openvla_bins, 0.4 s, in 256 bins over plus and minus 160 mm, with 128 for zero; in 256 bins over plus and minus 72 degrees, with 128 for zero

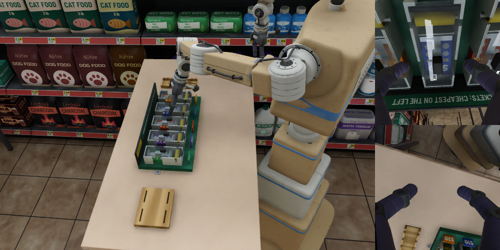R 317 -301 1467, 6 69 72, 15 71 -69, 54, tips 0 -36 146, 0 35 146. L -67 -92 1431, -25 66 71, -11 71 -70, 77, tips 0 45 145, 0 -48 146. Base. Camera 1051, -6 -69 -72

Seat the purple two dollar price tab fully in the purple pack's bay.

128 128 128 128 128 128 109 128 128 128 128 128 128 132 119 113 128 128 128 143 128 128 128 128 128 128 128 128 128
